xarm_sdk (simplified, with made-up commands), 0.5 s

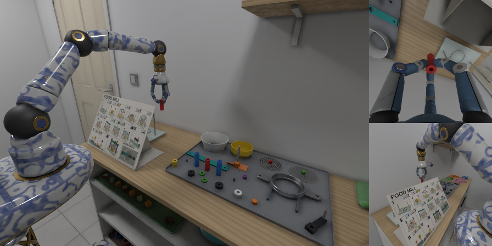R 591 -93 255, 1 -1 -100, 14 99 -1, 15, tips 0 -15 145, 14 8 146, -14 8 145. Base. Camera -96 -708 504, 76 52 -38, 57 -83 0
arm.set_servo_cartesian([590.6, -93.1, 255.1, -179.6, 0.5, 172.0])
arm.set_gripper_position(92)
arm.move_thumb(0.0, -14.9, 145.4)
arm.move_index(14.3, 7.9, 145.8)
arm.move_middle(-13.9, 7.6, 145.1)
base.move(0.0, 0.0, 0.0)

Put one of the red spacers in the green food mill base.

arm.set_servo_cartesian([619.8, -14.2, 243.8, -179.6, 0.6, 179.6])
arm.set_gripper_position(3)
arm.move_thumb(0.0, -4.2, 140.4)
arm.move_index(-0.8, -0.2, 137.6)
arm.move_middle(0.0, 1.1, 137.7)
